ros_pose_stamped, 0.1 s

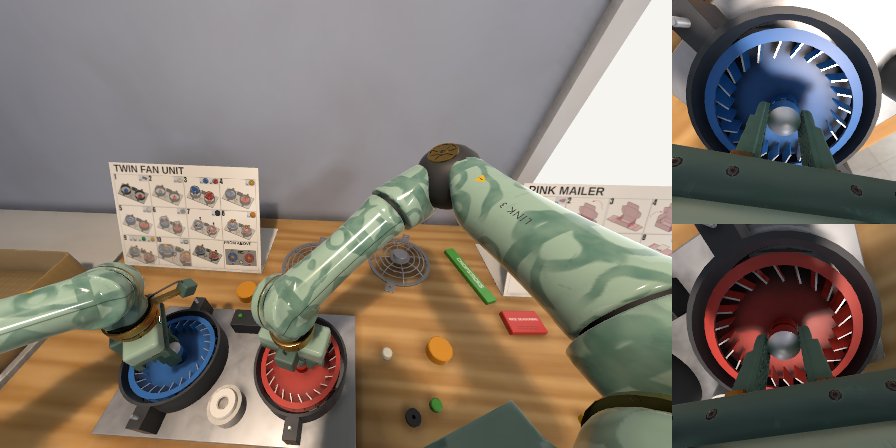R 326 -21 874, 0 0 -100, -59 -81 0, 31. L 426 219 874, 0 0 -100, -97 -23 0, 31. Base. Camera 143 -28 1384, 70 -25 -67, -34 -94 0
right_pose: {position: {x: 0.3260, y: -0.0206, z: 0.8736}, orientation: {x: -0.950, y: 0.312, z: 0.000, w: 0.001}}
right_gripper: {position: 0.0306}
left_pose: {position: {x: 0.4263, y: 0.2193, z: 0.8738}, orientation: {x: 0.785, y: -0.620, z: 0.001, w: 0.001}}
left_gripper: {position: 0.0308}
base: {forward: 0.0000, left: 0.0000, turn_left: 0.000}

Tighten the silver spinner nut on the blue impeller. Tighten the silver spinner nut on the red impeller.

right_pose: {position: {x: 0.3255, y: -0.0201, z: 0.8742}, orientation: {x: -0.950, y: 0.312, z: 0.000, w: 0.001}}
right_gripper: {position: 0.0000}
left_pose: {position: {x: 0.4268, y: 0.2194, z: 0.8744}, orientation: {x: 0.785, y: -0.620, z: 0.000, w: 0.001}}
left_gripper: {position: 0.0000}
base: {forward: 0.0000, left: 0.0001, turn_left: 0.000}
